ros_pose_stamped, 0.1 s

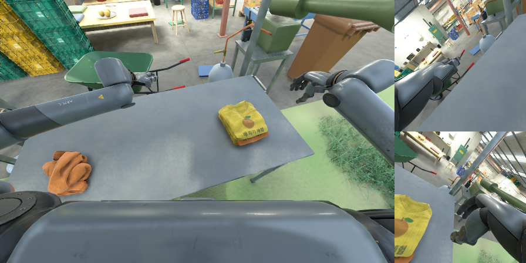R 540 -416 268, 18 -1 -98, 98 0 18, 45, tips 16 16 124, 26 77 124, 6 78 124, -15 78 121. L 580 223 232, 9 0 -100, -100 1 -9, 28, tips 57 -103 74, 33 -142 96, 6 -153 101, -22 -144 97. Base. Head 0 58. Camera 119 -1 649, 53 0 -85, 0 -100 0
right_pose: {position: {x: 0.5401, y: -0.4164, z: 0.2676}, orientation: {x: 0.706, y: 0.702, z: 0.061, w: 0.069}}
right_gripper: {position: 0.0455}
right_thumb: {thumb_x: 0.0164, thumb_y: 0.0156, thumb_z: 0.1238}
right_index: {index_x: 0.0263, index_y: 0.0774, index_z: 0.1244}
right_middle: {middle_x: 0.0056, middle_y: 0.0778, middle_z: 0.1243}
right_ring: {ring_x: -0.0154, ring_y: 0.0781, ring_z: 0.1213}
left_pose: {position: {x: 0.5796, y: 0.2230, z: 0.2321}, orientation: {x: -0.702, y: 0.710, z: -0.030, w: 0.032}}
left_gripper: {position: 0.0281}
left_thumb: {thumb_x: 0.0572, thumb_y: -0.1031, thumb_z: 0.0737}
left_index: {index_x: 0.0333, index_y: -0.1421, index_z: 0.0963}
left_middle: {middle_x: 0.0056, middle_y: -0.1532, middle_z: 0.1013}
left_ring: {ring_x: -0.0219, ring_y: -0.1442, ring_z: 0.0969}
base: {forward: 0.0000, left: 0.0000, turn_left: 0.000}
head: {pan: -0.002, tilt: 1.013}

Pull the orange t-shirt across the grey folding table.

right_pose: {position: {x: 0.5398, y: -0.4161, z: 0.2676}, orientation: {x: 0.706, y: 0.702, z: 0.060, w: 0.069}}
right_gripper: {position: 0.0452}
right_thumb: {thumb_x: 0.0164, thumb_y: 0.0158, thumb_z: 0.1238}
right_index: {index_x: 0.0260, index_y: 0.0780, index_z: 0.1244}
right_ring: {ring_x: -0.0149, ring_y: 0.0782, ring_z: 0.1212}
left_pose: {position: {x: 0.5786, y: 0.2243, z: 0.2323}, orientation: {x: -0.703, y: 0.710, z: -0.031, w: 0.031}}
left_gripper: {position: 0.0283}
left_index: {index_x: 0.0334, index_y: -0.1421, index_z: 0.0963}
left_middle: {middle_x: 0.0056, middle_y: -0.1524, middle_z: 0.1011}
left_ring: {ring_x: -0.0218, ring_y: -0.1437, ring_z: 0.0972}
base: {forward: 0.0000, left: 0.0000, turn_left: 0.106}
head: {pan: -0.004, tilt: 1.013}
